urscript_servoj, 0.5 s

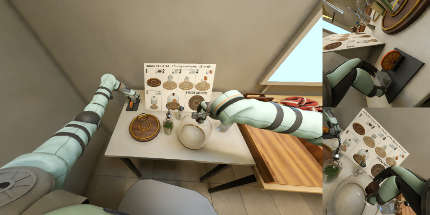R joints 72 51 -60 129 83 -110 121, 432 -77 182, 0 8 -100, 100 8 0, 39, tips 13 14 105, 18 65 105, 4 66 105. L joints 52 32 5 41 91 -96 -72, 628 346 34, 30 5 -95, -18 98 0, 37, tips 13 -15 104, 18 -64 106, 3 -64 105. Torso joints 278. Base. Head 13 43. Camera 121 19 565, 65 16 -74, 22 -98 -2
servoj([1.2547, 0.8869, -1.0444, 2.2596, 1.4561, -1.9233, 2.1155]) # right
rq_move(131) # right
set_thumb([0.013, 0.014, 0.105]) # right
set_index([0.018, 0.065, 0.105]) # right
set_middle([0.004, 0.066, 0.105]) # right
servoj([0.9144, 0.5620, 0.0872, 0.7123, 1.5796, -1.6730, -1.2491]) # left
rq_move(139) # left
set_thumb([0.013, -0.015, 0.104]) # left
set_index([0.018, -0.064, 0.106]) # left
set_middle([0.003, -0.064, 0.105]) # left
set_torso([0.278])
set_base([0.000, 0.000, 0.0000])
set_head([0.2183, 0.7509])

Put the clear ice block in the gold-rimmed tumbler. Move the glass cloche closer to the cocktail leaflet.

servoj([1.2544, 0.8852, -1.0448, 2.2573, 1.4548, -1.9224, 2.1142]) # right
rq_move(177) # right
set_thumb([0.013, 0.021, 0.105]) # right
set_index([0.018, 0.057, 0.105]) # right
set_middle([0.004, 0.058, 0.105]) # right
servoj([0.9137, 0.5622, 0.0870, 0.7137, 1.5796, -1.6730, -1.2482]) # left
rq_move(207) # left
set_thumb([0.013, -0.021, 0.104]) # left
set_index([0.018, -0.057, 0.106]) # left
set_middle([0.003, -0.059, 0.105]) # left
set_base([0.000, 0.000, -0.0001])
set_head([0.2170, 0.7503])
